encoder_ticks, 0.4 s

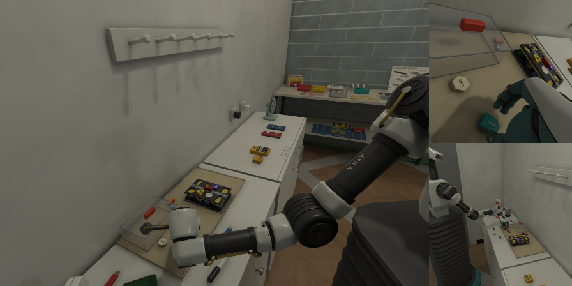R joints 33 -5 51 -41 -85 94, 538 -292 865, 0 0 -100, 5 -100 0, 33, tips 15 23 124, 24 71 126, 7 71 125, -10 40 66, -22 39 59. Torso joints 456. Base. Camera 443 218 1487, -2 -89 -45, -100 4 -3
2419,1996,2630,1579,1079,3115,33,15,23,124,24,71,126,7,71,125,-10,40,66,-22,39,59,456,0,0,2048

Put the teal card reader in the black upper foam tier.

2422,1998,2580,1577,1116,3146,34,15,22,124,24,71,126,7,72,126,-10,40,66,-21,39,60,456,0,0,2048
